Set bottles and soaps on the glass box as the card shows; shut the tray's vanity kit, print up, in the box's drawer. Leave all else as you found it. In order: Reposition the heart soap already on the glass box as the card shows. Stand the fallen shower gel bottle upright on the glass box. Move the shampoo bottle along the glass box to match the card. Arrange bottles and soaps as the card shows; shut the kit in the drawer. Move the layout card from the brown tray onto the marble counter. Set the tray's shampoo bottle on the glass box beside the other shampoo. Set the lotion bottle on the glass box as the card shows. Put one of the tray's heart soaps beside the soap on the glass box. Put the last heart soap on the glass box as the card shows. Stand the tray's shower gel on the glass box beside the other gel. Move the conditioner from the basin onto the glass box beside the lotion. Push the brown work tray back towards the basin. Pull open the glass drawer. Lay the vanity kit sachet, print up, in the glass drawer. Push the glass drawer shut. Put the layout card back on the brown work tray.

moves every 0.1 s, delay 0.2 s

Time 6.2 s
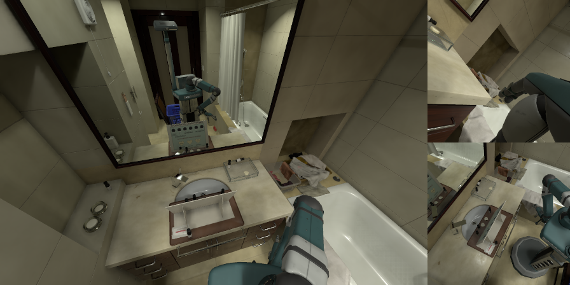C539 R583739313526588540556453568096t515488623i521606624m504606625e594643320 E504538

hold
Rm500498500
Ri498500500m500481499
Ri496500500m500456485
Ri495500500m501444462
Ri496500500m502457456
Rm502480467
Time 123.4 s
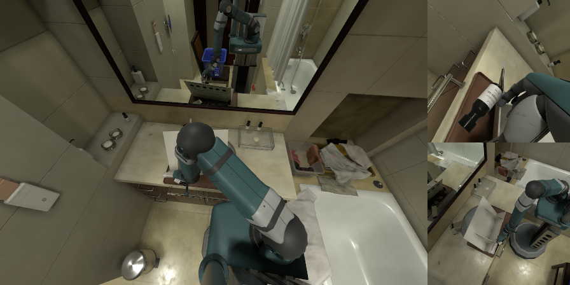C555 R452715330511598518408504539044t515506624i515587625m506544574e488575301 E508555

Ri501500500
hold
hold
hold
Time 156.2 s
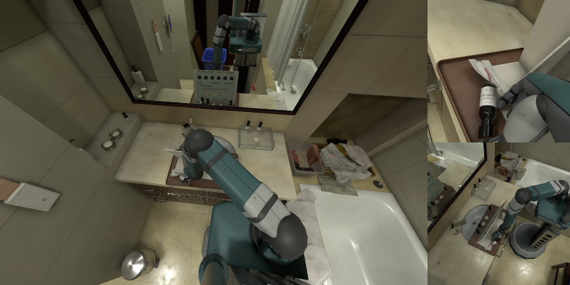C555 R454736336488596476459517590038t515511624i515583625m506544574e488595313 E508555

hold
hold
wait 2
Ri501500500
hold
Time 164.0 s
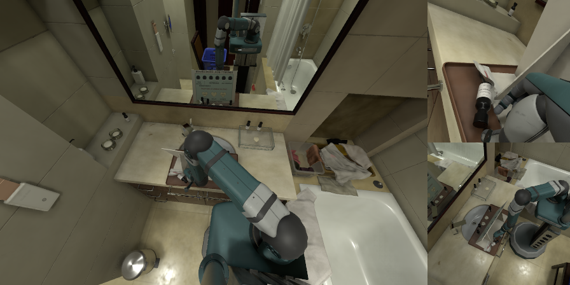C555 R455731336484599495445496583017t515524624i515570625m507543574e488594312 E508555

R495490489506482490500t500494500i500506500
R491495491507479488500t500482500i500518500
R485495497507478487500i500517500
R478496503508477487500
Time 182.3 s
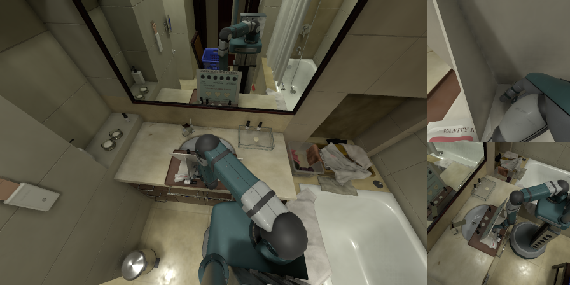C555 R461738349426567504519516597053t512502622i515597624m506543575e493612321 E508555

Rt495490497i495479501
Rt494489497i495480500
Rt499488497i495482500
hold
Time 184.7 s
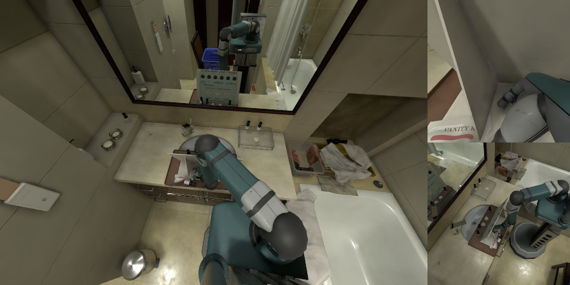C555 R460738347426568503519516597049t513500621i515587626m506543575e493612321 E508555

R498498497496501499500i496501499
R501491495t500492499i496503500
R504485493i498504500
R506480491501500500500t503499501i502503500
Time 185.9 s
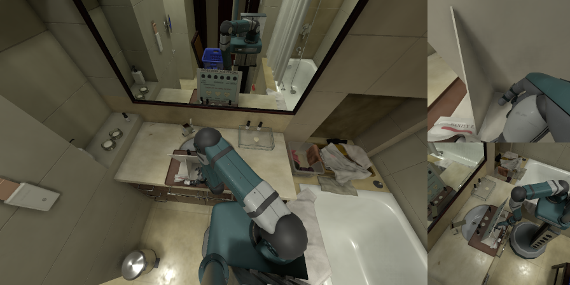C555 R468725338428569504514509599049t515503625i515590626m506543575e494602320 E508555

hold
R500500500
Rt500499499i500502499
Rt500491499i501512497m499503510
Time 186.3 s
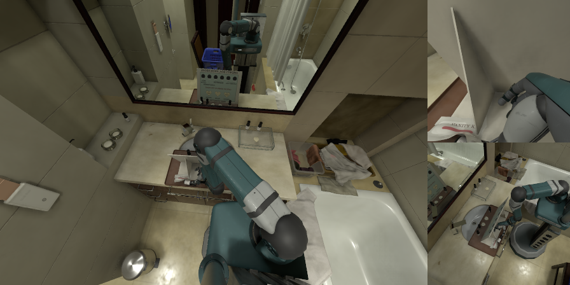C555 R468725338428569504514509599048t515503625i515590626m506543575e494602320 E508555

Rt499478495i503526491m498522531
Rt500468488i505532486m498561539
Rt500470484i505528485m499575526
Rt500480486i504517489m500568503
Rt500491491
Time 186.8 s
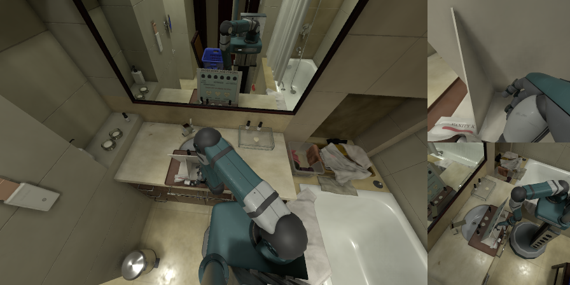C555 R468725338428569504514509599096t514478618i518618615m504577613e494602320 E508555

hold
Rt501499498
Rt501506506i500487510m500489509
Rt500512510
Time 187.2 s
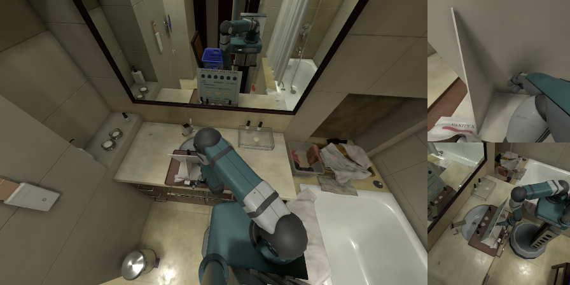C555 R468725338428569504514509599096t515464607i521630607m504630608e494602320 E508555

Ri500486510m500488509
Rt500509506i500487508m500488508
Rt500506503i500488507m500488507
Rt500504502i500489506m500488506
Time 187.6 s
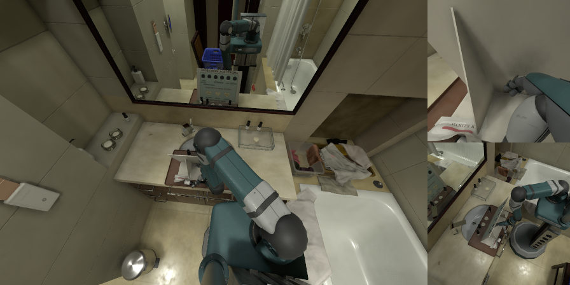C555 R468725338428569504514509599096t515475616i521615619m504617619e494602320 E508555

Rt500504502i500489504m500488503
Rt500505503i500489502m500489502
R500501501501500501500t500507504i500491501m500488501
R498503504503500501500t500508504i500495500m500489500
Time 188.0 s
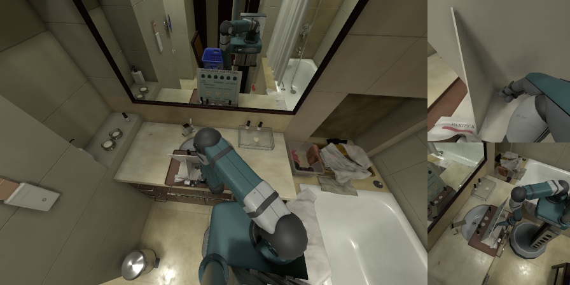C555 R468725338428569504514509599096t515481619i521602625m504603625e494602320 E508555

R497505506504499502500t500512504i500495500m500495500
R496505507505499502500t500512502i500495500m500496500
R496505508505499502500t500509501
R496505507505499502500t500506500
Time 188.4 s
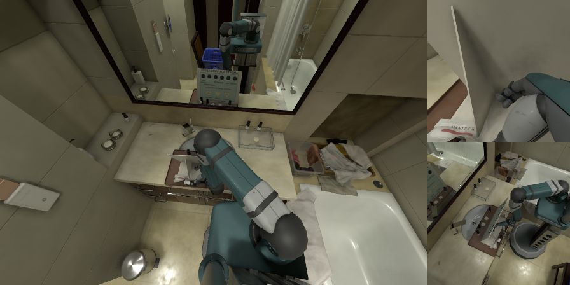C555 R467726340426567507513505599086t515491624i521594625m505592625e494606320 E508555

R496505507505500502500t500505500
R496506507504500502500t500505500
R496506508504500502500t500506501i500496500m500498500
R497507508504500501500t500502500i500499500m499500500
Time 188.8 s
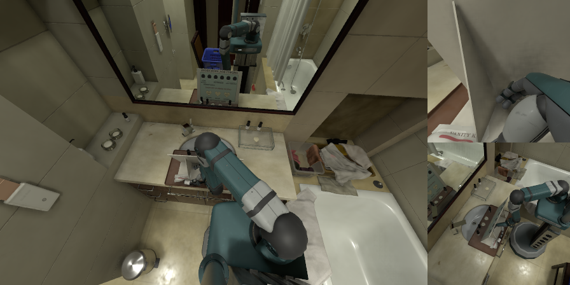C555 R465728343424565511512498599075t515500624i521591625m505590625e494611321 E508555

R497509507503500500500t500501500
R496511507502500500500i500502500m500501500
R497511507
R498511505
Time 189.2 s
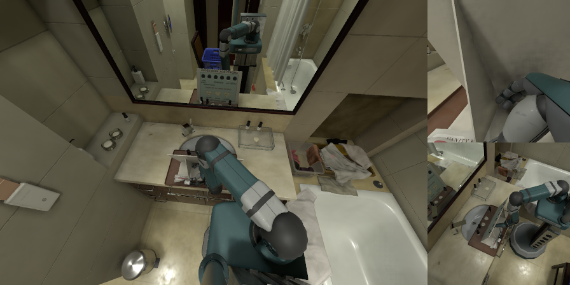C555 R463732346424563513512493599071t515503625i521589625m504590625e494616321 E508555

R499510502
R499510500
R499508500
hold
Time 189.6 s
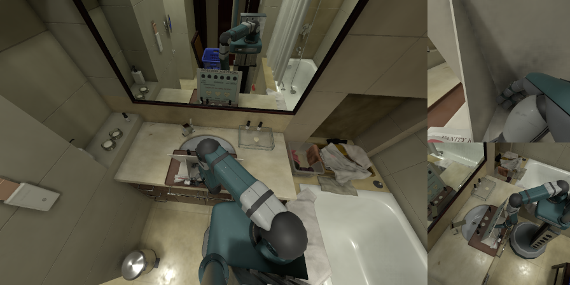C555 R462737348423563513512493599072t515503624i521590625m504590625e494621321 E508555

hold
hold
hold
R500498501
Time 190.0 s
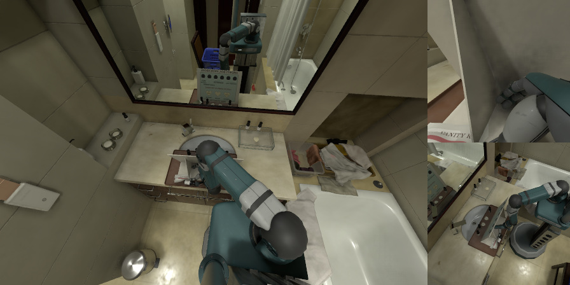C555 R462738348423563513512493599072t515503624i521590625m504590625e494622321 E508555

R499497502t500498500i500502500m500502500
hold
R500499501t500496500i500504500m500504500
R500499502
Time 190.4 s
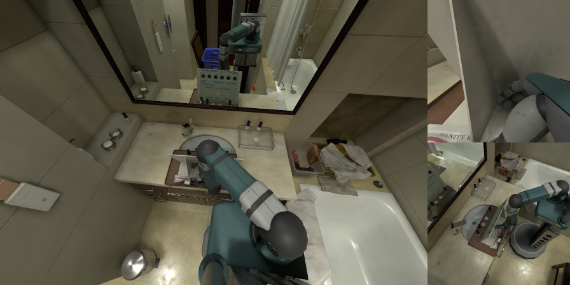C555 R461737349423563513512493599073t515503624i521591625m504591626e494621321 E508555

Rt500495500i500505500m500505500
R500500502i500503500
R500500502500500499500t500495500i500504500m500505500
R500500502
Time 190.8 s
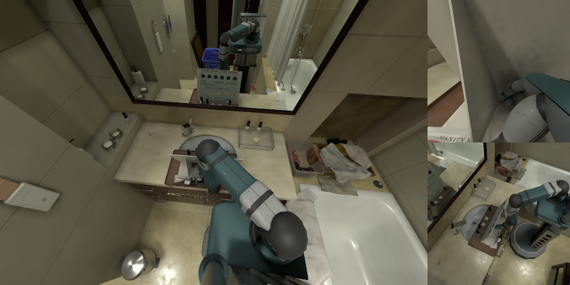C555 R461737349424563514512493599082t515498625i521596625m504596626e494621321 E508555

Rt500495500i500504500m500504500
R500500501t500495499
R500500502t500493498i500504500m500504500
R499500502t500493498m500504500
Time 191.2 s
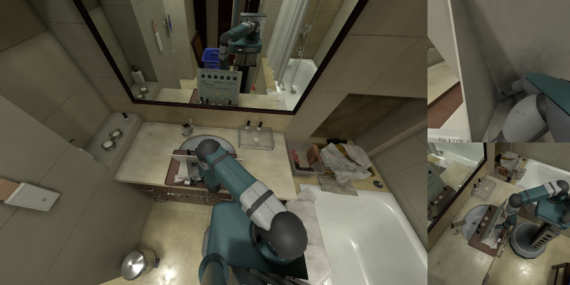C555 R461737350424564514512493599091t515494625i521601625m504600626e495620322 E508555

R499500502500500499500t500491497i500503499m500507499
R499500502t500491497m500507499
R498500502t500490497i500505498m500509498
R498500502t499490496i500505498m500508497
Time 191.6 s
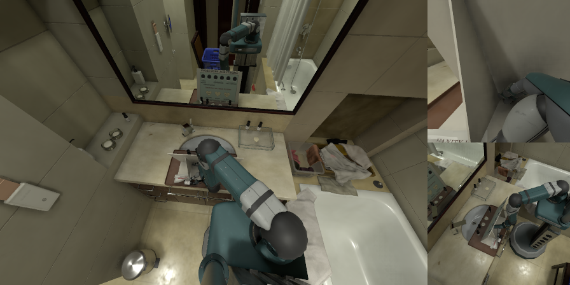C555 R461737351425564514512493599096t516490624i521602625m504604626e495620322 E508555

R498500502500499499500i500505498m499507497
R498501502t499487495i500507497m500509496
R498500502500499499500m500509495
R498500501t499484492i500508496m500511494
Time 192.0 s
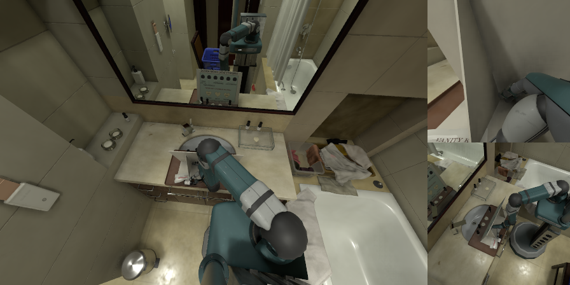C555 R461737352425565514512493599096t516488623i521604625m504608625e495620322 E508555

Rt499483490i500507496m500511493
Rt499483489
Rt500481488i500505497m500511494
Rt499478487
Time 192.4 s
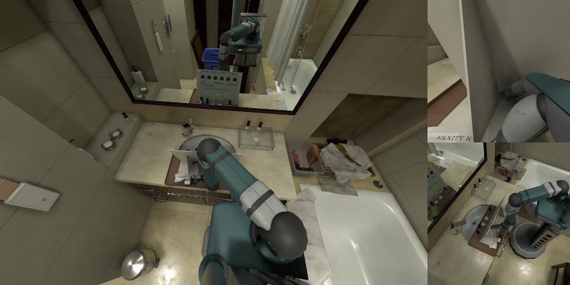C555 R461738353425565513512493599096t515487622i521608623m504611622e495620322 E508555

Rt499476485m500511495
Rt499474483
Rt498472482m500511495
Rm499511495
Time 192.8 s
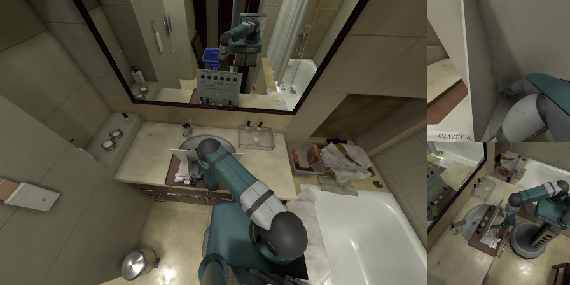C555 R461738353425565514512493599096t516484621i521608623m505611621e495620322 E508555

Rt495475483m499512495
Rt497475483
Rm498512495
Rm498512495
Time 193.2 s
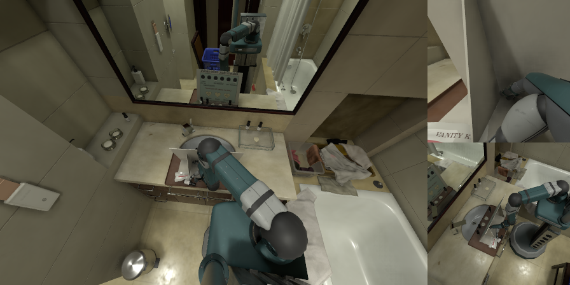C555 R461737354425565514512492599096t516482620i521608623m505612622e496620322 E508555

Rt497476483
hold
Rm497512494
Rm497513494
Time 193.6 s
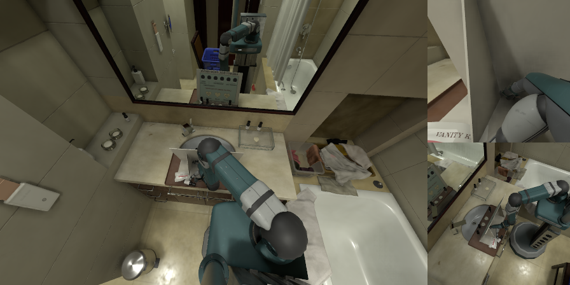C555 R461737353425565514512493599096t516481620i521608623m505612622e496620322 E508555

hold
Rt497477484
hold
hold
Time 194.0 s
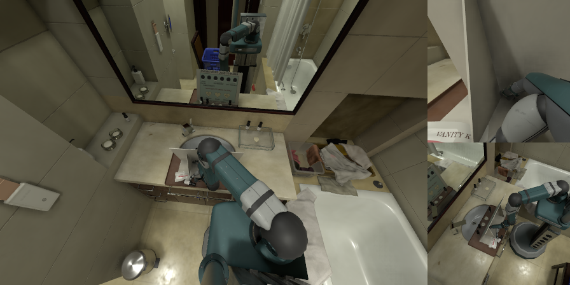C555 R461737354425565514512492599096t516481620i521609623m504612622e496620322 E508555

Rt496477484
hold
Rm498514494
hold
hold
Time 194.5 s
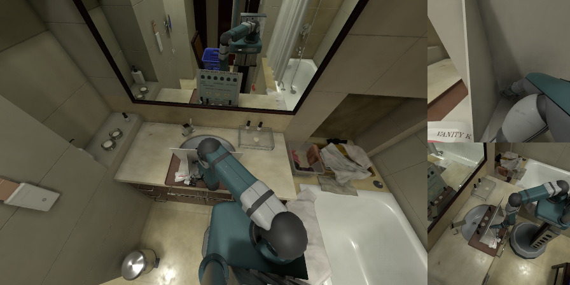C555 R461737353425565514512493599096t515481620i521609623m504612622e495619322 E508555

hold
Rt497477484
hold
hold
Rm499514494
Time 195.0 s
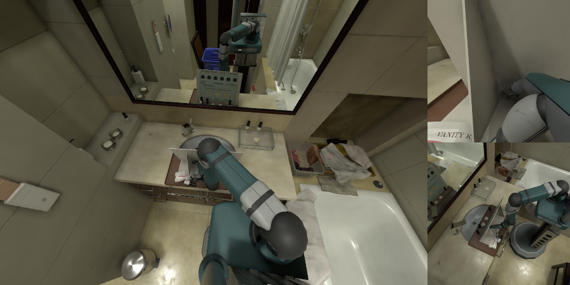C555 R461737353425565514512493599096t515481620i521609623m504613622e495619322 E508555

hold
Rt497478485
hold
Rm500514493
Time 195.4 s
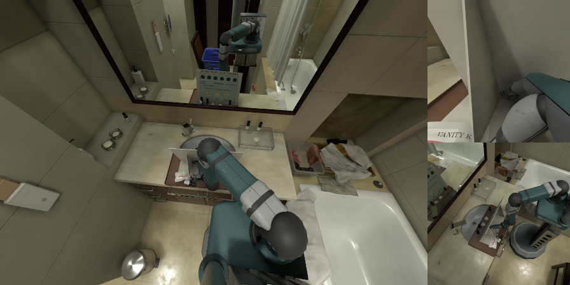C555 R461737353425565514512493599096t515481620i521609623m504613622e495619322 E508555

hold
Rt498476484
hold
Rt497476483
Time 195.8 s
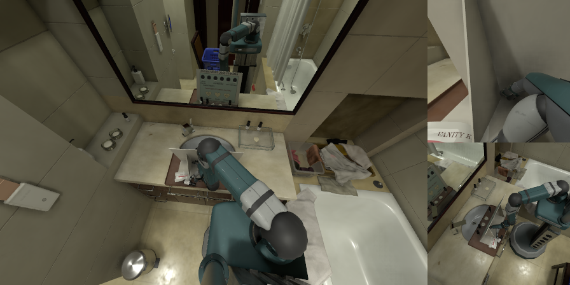C555 R461737353425565514512493599096t515482620i521609623m504613622e495619322 E508555

hold
hold
hold
hold
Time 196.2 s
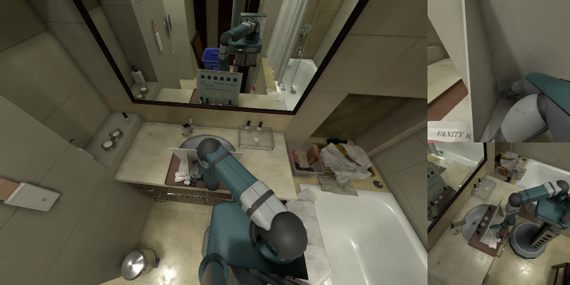C555 R461737353425565514512493599096t515481620i521609623m504613622e496620322 E508555

hold
hold
hold
hold
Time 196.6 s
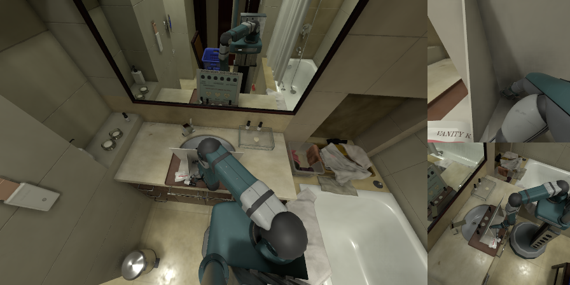C555 R461737353425565514512493599096t516481620i521609623m505613622e496620322 E508555

Rm498514494
hold
hold
Rm498514493
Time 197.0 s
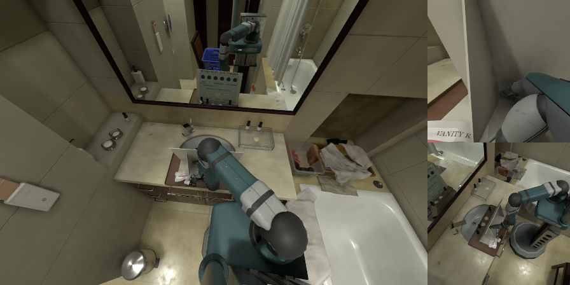C555 R461737353425565514512493599096t515481620i521609623m505613622e496620322 E508555

hold
hold
hold
R499501497
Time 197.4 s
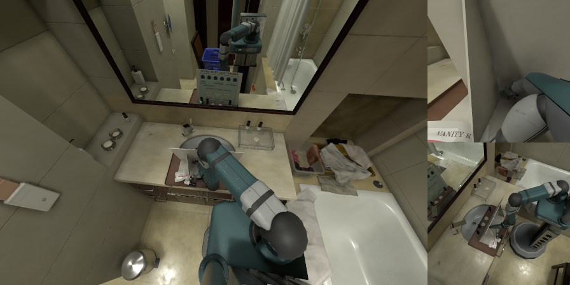C555 R461737353425565514512493599096t515481620i521609623m504612622e495619322 E508555

R499501497500499499500i501506497
R498502498t497474481i501509495m499517492
Rt497477483i500506497m499515493
R497502498t496474480i500506495m499519489
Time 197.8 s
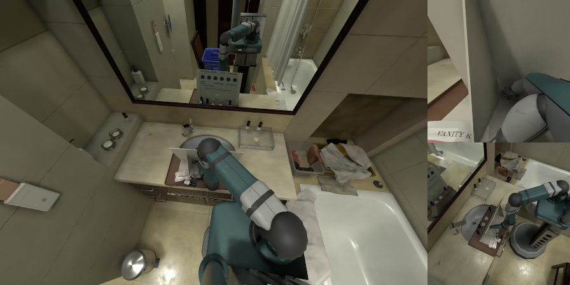C555 R461737354425565514512493599096t515481619i521610622m504612622e495620322 E508555

R497502498t496477484i500502498m499516492
R497502498t497474480i500507495m500523487
R497503499t498475481i500500499m500520490
R498504501501499498500t499473476i500505496m500526484
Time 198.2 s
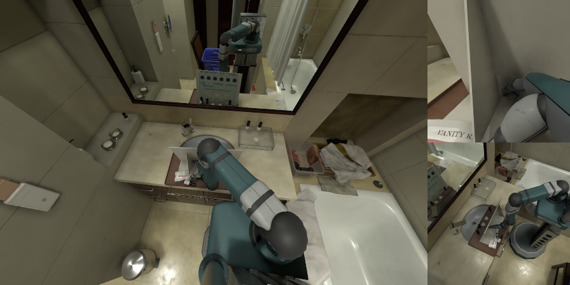C555 R459738354425565513512494599096t514480619i521615619m503612621e494619322 E508555

R500504502t499474480i500498501m500521489
R501504504t499471475i500506496m500527482
R502503504502500499500t499470473i500506495m500529479
Rm500530478
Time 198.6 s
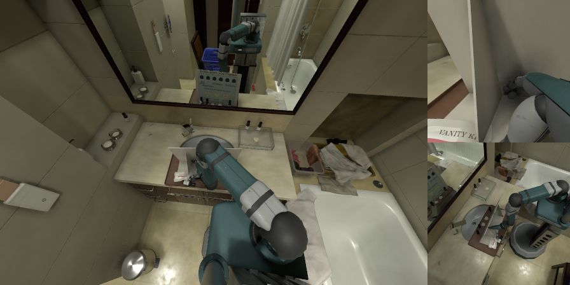C555 R458738354426566511511495599096t513478616i521618617m504616618e494619321 E508555

Rt500472475m500528479
Rt501475477
Rm499518486
Rt503484483
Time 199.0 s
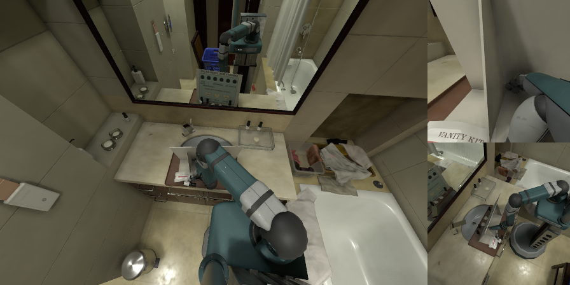C556 R458739354426567512510494599096t512467609i521624611m504633607e495620321 E508555

Rt504485484m499506496
Ri501498502m500504499
Rm500501501
Rt504486486m500500502
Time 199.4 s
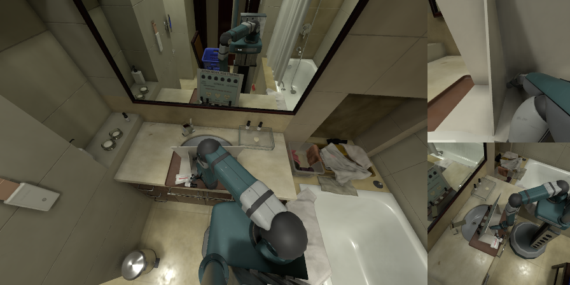C556 R458739355426566512510493599096t512463605i521625611m504638604e495620322 E508555

Rt504486486m500499501
Rt504486486m500498502
Rt504486486i500501499m500497502
Rm500497502
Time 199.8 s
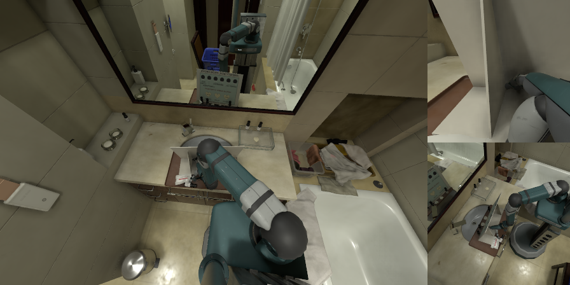C556 R458739355426566513510493599096t514463605i522624613m504633609e495620322 E508555

Rm500497501
Rt501487486m501499501
Rm501500500
Rm501500500
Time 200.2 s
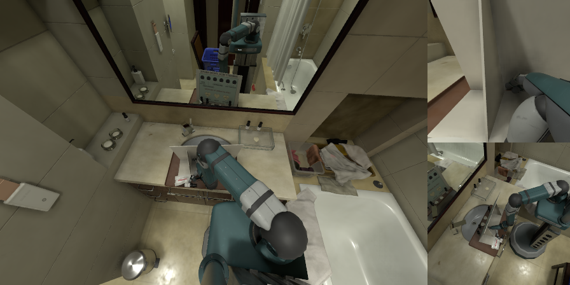C556 R458739354426567512510493599096t516462605i522624612m503626612e495620321 E508555

Rt500487487m501500500
hold
hold
Rt499488487
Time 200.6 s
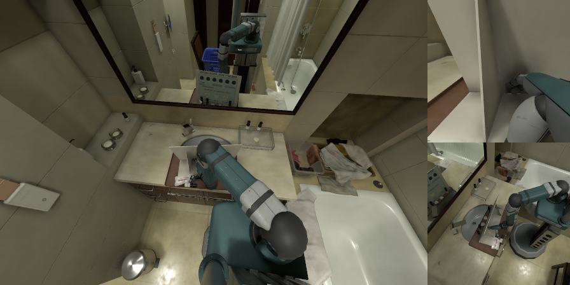C555 R458739355426567512510493599096t515462605i522625612m504625613e495620322 E508555

hold
hold
Rt499488487
Rm500502499
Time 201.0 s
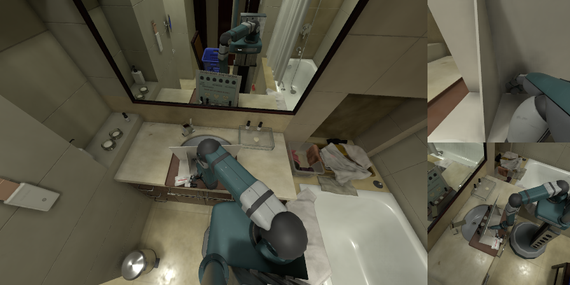C555 R458739355426567512510493599096t514463605i522625612m504625613e495620322 E508555

hold
hold
Rt500488488
hold
